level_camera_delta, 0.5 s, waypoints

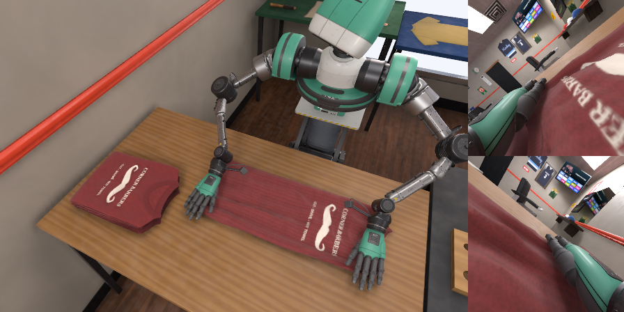R -131 979 612, -20 90 -39, -40 -44 -81, 29, tips 55 104 75, 27 143 97, 4 153 102, -18 145 98, -40 123 86. L 380 976 379, -19 90 -39, 39 44 81, 30, tips 55 -104 75, 27 -144 97, 4 -154 102, -18 -145 98, -40 -123 85. Base. Camera 1746, -2 74 67, 100 3 0

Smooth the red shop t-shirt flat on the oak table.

R500507500500500500500t500500500i500501500m500500500r500500500 L500509501t501500500i500501501m500499500r500500500l500500500 B500500500
